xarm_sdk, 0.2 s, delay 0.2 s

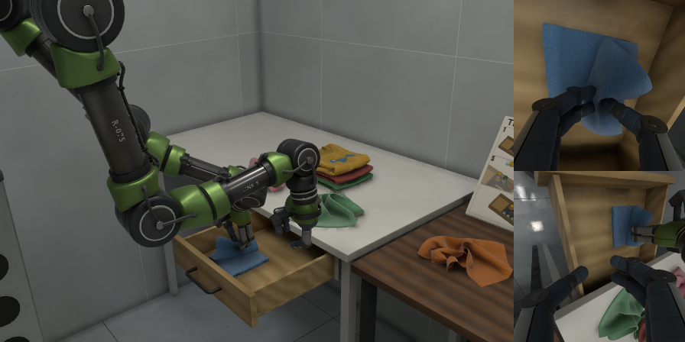R 508 -207 851, 9 53 -85, 0 85 53, 28, tips 0 -23 146, 12 22 147, -12 22 147. L 512 27 727, 7 17 -98, -5 99 16, 3, tips 0 9 143, 12 -12 146, -12 -11 145. Base. Camera -199 -1039 1479, 55 74 -38, 79 -61 -5
right.set_servo_cartesian([507.6, -206.7, 850.8, 148.0, 4.1, 177.3])
right.set_gripper_position(188)
right.move_thumb(0.0, -23.0, 145.7)
right.move_index(11.5, 22.0, 146.8)
right.move_middle(-11.5, 22.0, 146.5)
left.set_servo_cartesian([512.3, 26.7, 727.3, 170.6, 4.3, -177.8])
left.set_gripper_position(23)
left.move_thumb(0.0, 9.2, 142.8)
left.move_index(11.5, -11.8, 145.7)
left.move_middle(-11.5, -10.8, 145.0)
base.move(0.0, 0.0, 0.0)

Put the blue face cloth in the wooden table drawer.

right.set_servo_cartesian([507.3, -206.3, 850.9, 148.1, 4.1, 177.3])
right.set_gripper_position(187)
right.move_thumb(0.0, -22.6, 145.6)
right.move_index(11.5, 21.6, 146.7)
right.move_middle(-11.5, 21.6, 146.5)
left.set_servo_cartesian([511.7, 19.8, 728.7, 169.4, 4.4, -178.1])
left.set_gripper_position(30)
left.move_thumb(0.0, 14.3, 143.8)
left.move_index(11.5, -14.3, 145.2)
left.move_middle(-11.5, -13.8, 145.5)
base.move(0.0, -0.1, 0.0)
